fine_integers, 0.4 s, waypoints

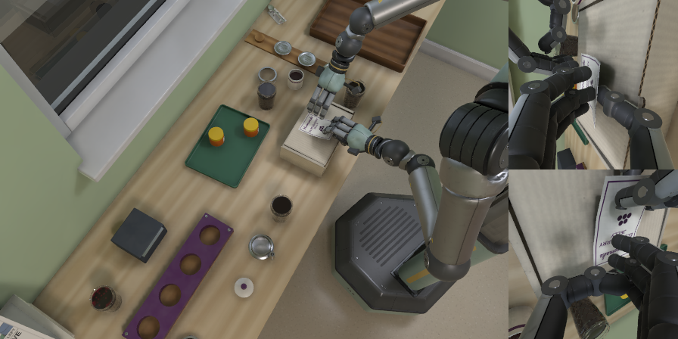R 501 125 111, -14 48 -86, -32 81 50, 0, tips 0 22 109, 23 29 146, 0 24 146, -23 23 147. L 415 151 112, 88 11 -47, -45 -16 -88, 0, tips 0 10 145, 23 -11 146, 0 -3 143, -23 -11 147. Base. Camera 57 777 1288, 32 -27 -91, -65 -76 0
50088,12532,11138,5392,-29395,-8015,0,0,2166,10880,2303,2864,14623,0,2449,14618,-2303,2342,14683,41450,15060,11235,-17177,13687,-9209,0,0,1004,14481,2303,-1106,14646,0,-333,14325,-2303,-1100,14664,0,0,0

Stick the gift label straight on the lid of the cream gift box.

49141,14908,9474,5343,-29362,-7902,3,0,2136,10877,2303,2789,14608,0,2464,14611,-2303,2373,14683,41466,15068,11213,-17175,13690,-9206,0,0,346,14241,2303,-1096,14649,0,638,13795,-2303,-1089,14668,1,-7,-4
